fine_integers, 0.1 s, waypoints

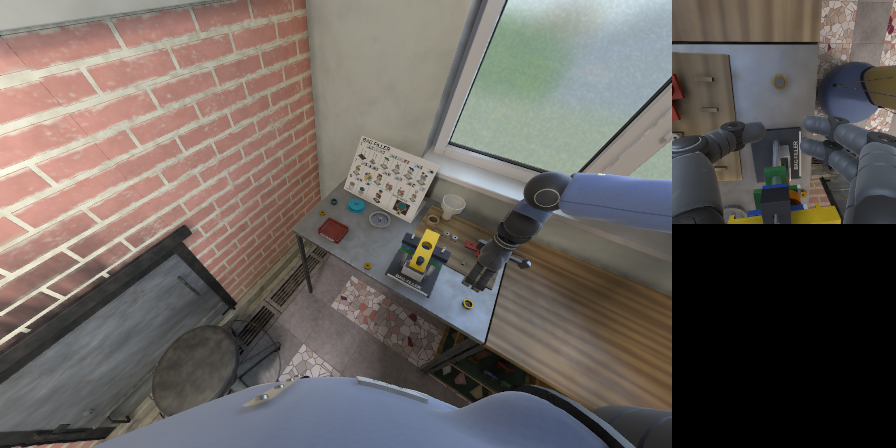R 511 -454 960, -6 4 -100, -79 61 7, 42, tips 0 -34 162, 15 31 159, -15 31 159. Base. Head 2 50. Camera 132 -7 1674, 64 3 -77, 4 -100 -1
51087,-45390,95960,13726,-27792,-954,4195,0,-3369,16241,1517,3067,15945,-1517,3086,15948,0,0,0,357,8729

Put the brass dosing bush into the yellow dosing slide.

48603,-49263,87338,13753,-27725,-1092,3982,0,-3301,15908,1517,2955,15939,-1517,2983,15985,7,7,6,402,8727
